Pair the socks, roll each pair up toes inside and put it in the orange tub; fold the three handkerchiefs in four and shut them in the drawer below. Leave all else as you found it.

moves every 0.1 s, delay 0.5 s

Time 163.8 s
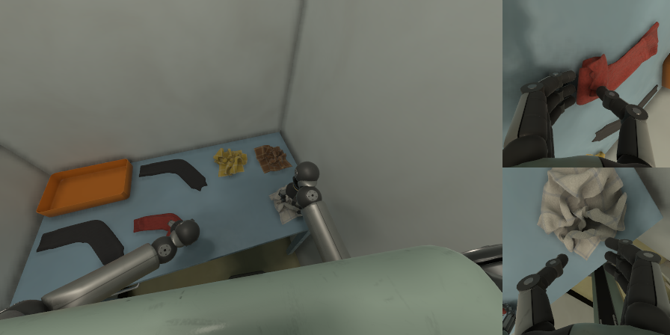C555 R547683334499600500590501456057t500462645i523537647m500537647r477537647e567640248 L426701311456586527427448545032t500525645i523475646m500475646r477476646e389620238 E491554

L499501500499500498500i500501500m500500501
L499502500498501497500t500495499i500502500m500502500r500502500
L499502500498501497500t500498500m500502500r500502500
L498501500499500498500t500496500i500504500m500505500r500504500
L499501500500500501500t500497500i500504500r500504500
L501501500502500503500t500496500i500504500m500505500r500504500
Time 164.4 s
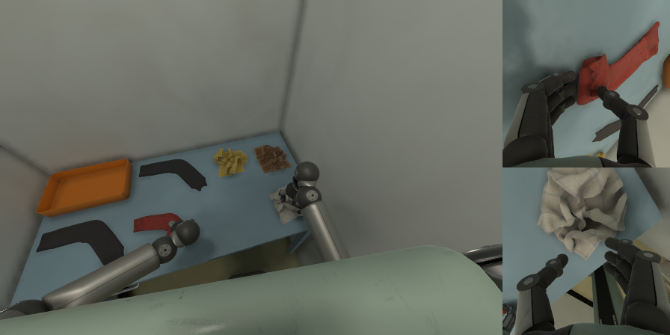C555 R547683334499600500590501456057t500462645i523537647m500537647r477537647e567640248 L426702311456586527427448545032t500526645i523476646m500476646r477476646e389620238 E491554

L500501500503500504500t500496500i500504500m500505500r500504500
L500501499503500506500i500504500m500505500r500504500
L502501499504500507500t500496500i500504500m500504500r500504500
L502500499505500507500t500496501i500504501m500504501r500503501
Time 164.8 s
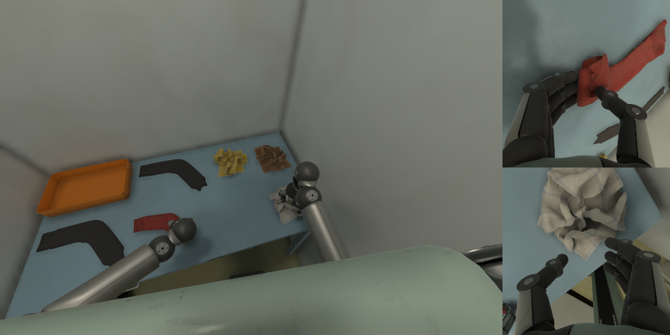C555 R547683334499600500590501456057t500462645i523537647m500537647r477537647e567640248 L426703311460588525425453547028t500523644i523478646m500478646r477478646e392623232 E491554

L501500498504500507500i500504501m500504501r500503501
L501501498503500506500t500496500i500504500m500505500r500504500
L501500499502500503500t500495500i500506500m500507499r500505500
L501500499t500494500i500506500m500507499r500505500
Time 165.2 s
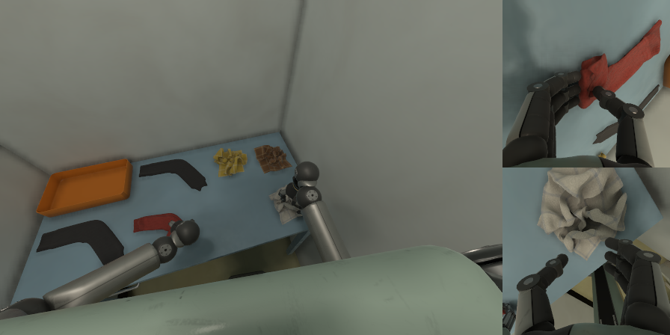C555 R547683334499600500590501456057t500462645i523537647m500537647r477537647e567640248 L426703311455584528429447545017t500519644i523483646m500484646r477484646e389619241 E491554

Li500505500r500505500
Lt500493499i500506499m500507499r500505500
Lt500498499i500506500m500508499r500505500
Li500506500m500503499r500505500
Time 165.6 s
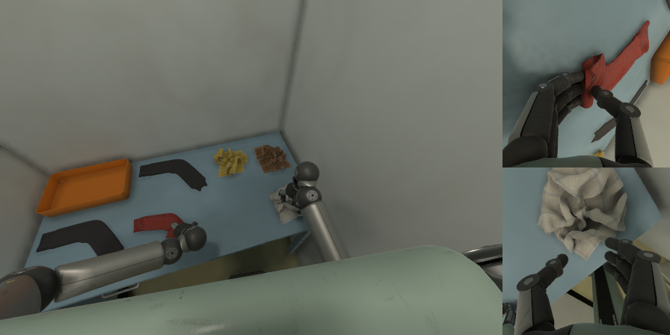C555 R547683334499600500590501456057t500462645i523537647m500537647r477537647e567640248 L425703311447578533434437542010t500516645i523487647m500488647r477487647e388615254 E491554

Li500505500r500506500
L500500499t500491497i500502498m500507497r500502499
Lt500486494i500503497m500509496r500503497
L500500499t500482492i500505496m500512495r500504496
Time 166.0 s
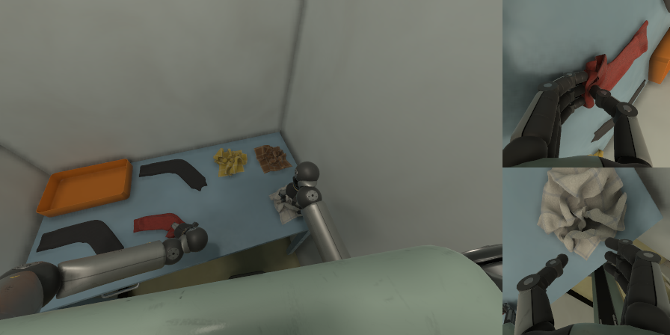C555 R547683334499600500590501456057t500462645i523537647m500537647r477537647e567640248 L426704311446577534435436541005t500514646i523493647m500491648r477493647e388615255 E491554

hold
L501500499t500484493r500503499
hold
hold
hold
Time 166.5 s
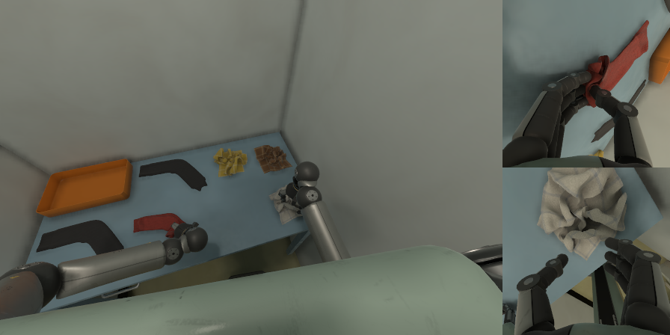C555 R547683334499600500590501456057t500462645i523537647m500537647r477537647e567640248 L426704311446577534435436541004t500514646i523498646m500492648r477498646e388615255 E491554

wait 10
L501499499
L501498499498500497500
L500496500497500494500i500503499
L498493501495499492500
L498491502494499490500
L497492502494499489500
L495492504495499490500
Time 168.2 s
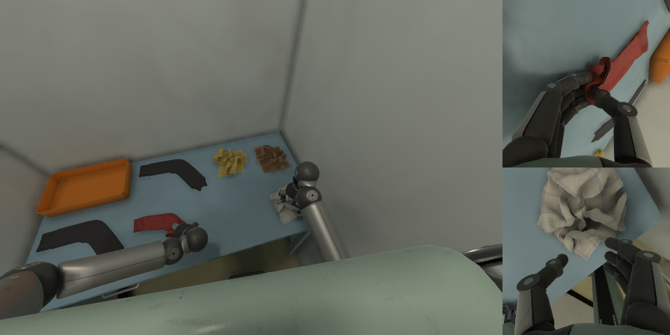C555 R547683334499600500590501456057t500462645i523537647m500537647r477537647e567640248 L426704311446577534435437542003t500512645i523500645m500491648r477500645e388615255 E491554

L493493504495498490500
L492494504494497489500
L490494503493496489500
L489494504493495488500
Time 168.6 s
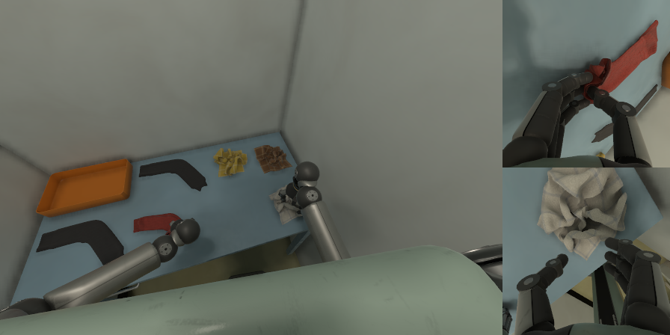C555 R547683334499600500590501456057t500462645i523537647m500537647r477537647e567640248 L426701312457587526426450546002t500510645i523500645m500490649r477501645e389620239 E491554

L489495504493495487500
L489497504493495487500
L489497505493494486500e545506530
L489498505493494486500e533502535
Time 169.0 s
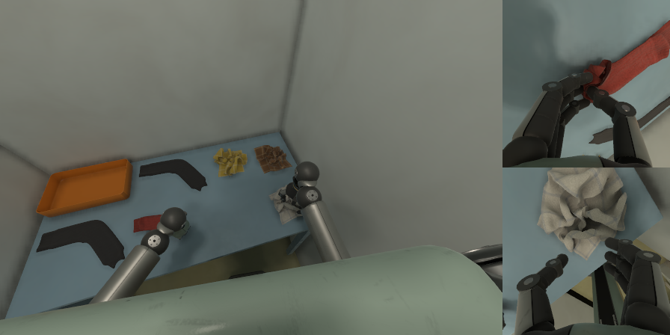C555 R547683334499600500590501456057t500462645i523537647m500537647r477537647e567640248 L424699314471594518419466548002t500510645i523500645m500490649r477501644e408632220 E491554

L489499505494493486500e524499539
L488501505494493487500e514497539
L487502505495493487500
L487503505496494489500
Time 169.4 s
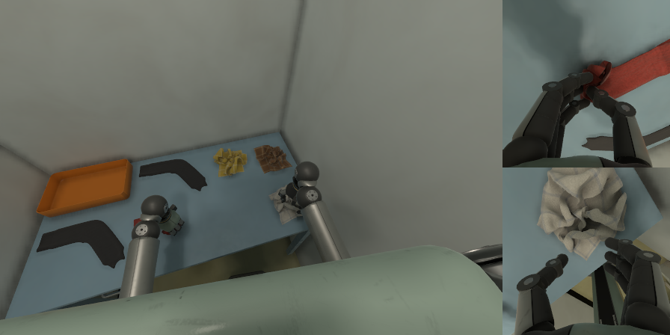C555 R546683334499600500590501456057t500462645i523537647m500537647r477537647e566640248 L419698315492600504410491544002t500509644i523500645m500489649r477501644e437640222 E491554

L489504504497494491500
L491504502498495494500
L494503501499497496500
L497502500499498498500
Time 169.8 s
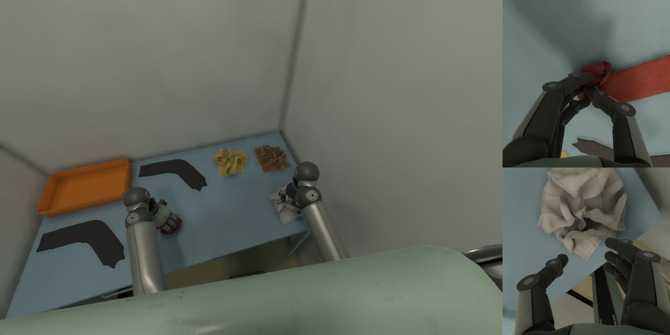C555 R546684334499600500590501456057t500462645i523537647m500537647r477537647e566640248 L415698318515599495407515534002t500508644i523501645m500489649r477501644e449639238 E491554

hold
hold
hold
L499500499501501504500
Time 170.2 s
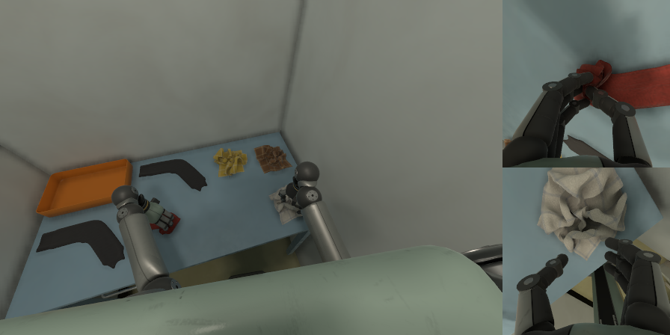C555 R547683334499600500590501456057t500462645i523537647m500537647r477537647e567640247 L411700319528596493408529526001t500508644i523501645m500489649r477501644e449637250 E491554

L498501499502501507500t500491496i500501499m500513494r500500499
L496501499502500508500t500498499i500495501m500507496r500494501
L495499501503500509500t500501501i500493502m500505497r500492502
L494499501503500509500t500505501i500489502m500500497r500489502
L494499501503500509500t500503501i500492501m500503497r500492502
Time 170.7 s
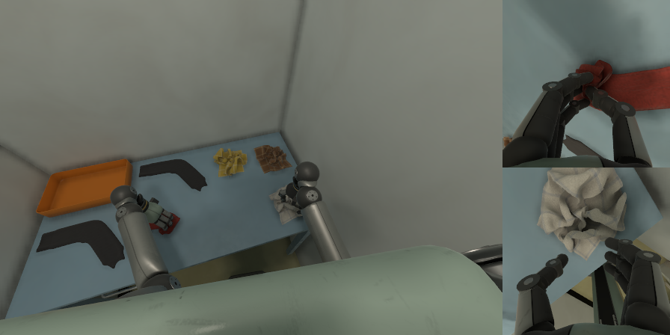C555 R546683334499600500590501456057t500462645i523537647m500537647r477537647e566640248 L410700319529595492408530524001t500508644i523501645m500489649r477501644e448637252 E491554

L493499501502500509500t500506501i500490501m500500498r500490502
L492499501502500508500t500504500i500496500m500502498r500493501
L492499502503500507500t500507500i500496500m500498499r500491501
L493499502503500507500t500502500i500500499m500499499r500495500
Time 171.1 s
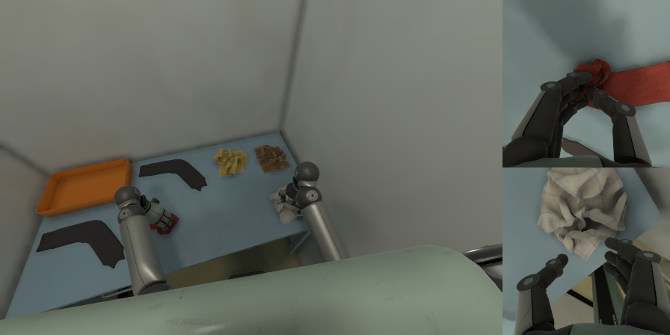C555 R546683334499600500590501456057t500462645i523537647m500537647r477537647e566640248 L408701320517598495405518526003t500508644i523497646m500488649r477497645e446639246 E491554

L493499501502500507500t500503500i500497500m500495500r500493500
L494498501502500506500
L496494500502500506500t500505500i500494501m500493500r500493500
L499489500502500507500t500507500i500492501m500490500r500492500
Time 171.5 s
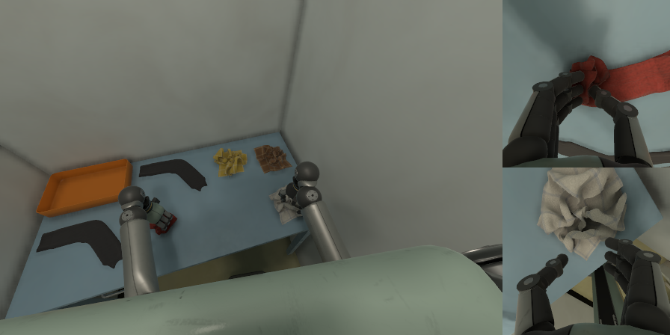C555 R546683334499600500590501456057t500462645i523537647m500537647r477537647e566640248 L405700321504600498404504526008t500514645i523487647m500488646r477487647e442639240 E491554

L505485498502500507500t500510500i500490500m500487500
L512483496502500507500t500512500i500488500r500493500
L518484495502500507500t500511500i500489500m500492501r500493500
L521488494502500506500r500495500
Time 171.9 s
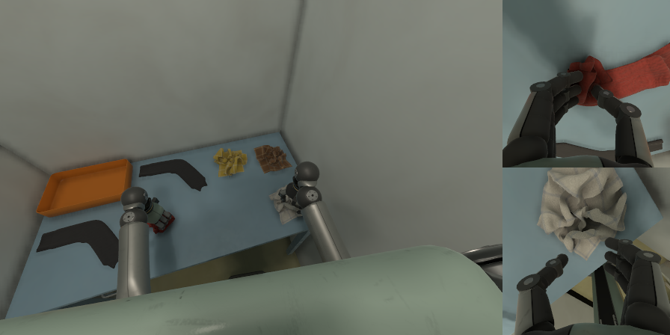C555 R546683334499600500590501456057t500462645i523537647m500537647r477537647e566640248 L402700322494600502404493526016t500517645i523485646m500484646r477481647e437640235 E491554

L521493494502500506500
L517498495501500506500
L510500497
hold
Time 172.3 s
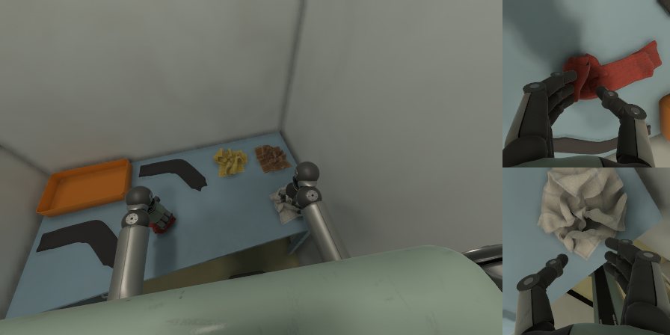C555 R547683334499600500590501456057t500462645i523537647m500537647r477537647e567640248 L403695321484599504405484526033t500524645i523477647m500473646r477474647e430639229 E491554

hold
hold
L496500500501501500500t500499500i500501500m500501500r500501500
L492500502
